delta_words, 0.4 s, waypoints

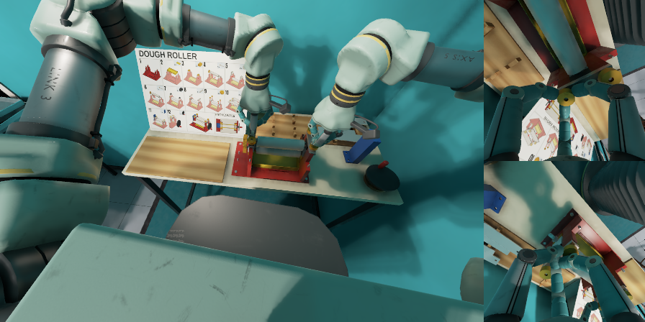R 219 363 310, 0 100 1, -99 0 -11, 8, tips 0 -10 145, -11 3 134, -11 -11 141. L 37 377 392, 0 100 0, -11 -1 -99, 21, tips 0 21 133, 13 -10 132, -16 -8 133. Base. Camera 513, 0 83 56, 100 0 0

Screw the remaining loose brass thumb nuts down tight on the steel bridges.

R left 5 down 1 near 3 ccw 1 open 39t500483503i547518514m487523506 L left 1 down 1 tipaway 0 open 13t500506500i509498500m495496500 B500500500
